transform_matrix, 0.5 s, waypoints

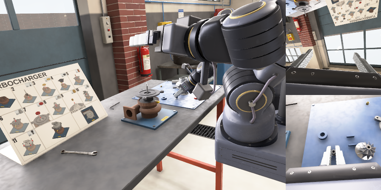R 476 -154 24, 74 0 -67, 0 -100 0, 11. L 213 385 351, 94 -34 -7, 35 90 27, 110. Base. Camera -55 775 394, 61 -73 -32, -78 -61 -10
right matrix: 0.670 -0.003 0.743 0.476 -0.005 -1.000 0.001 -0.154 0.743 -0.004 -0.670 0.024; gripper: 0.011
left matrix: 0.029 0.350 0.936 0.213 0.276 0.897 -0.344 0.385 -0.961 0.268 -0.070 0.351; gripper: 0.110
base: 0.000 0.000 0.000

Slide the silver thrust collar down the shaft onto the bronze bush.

right matrix: 0.647 0.273 0.712 0.478 0.184 -0.962 0.202 -0.021 0.740 0.000 -0.672 0.161; gripper: 0.008
left matrix: 0.030 0.350 0.936 0.213 0.276 0.897 -0.344 0.385 -0.961 0.269 -0.070 0.351
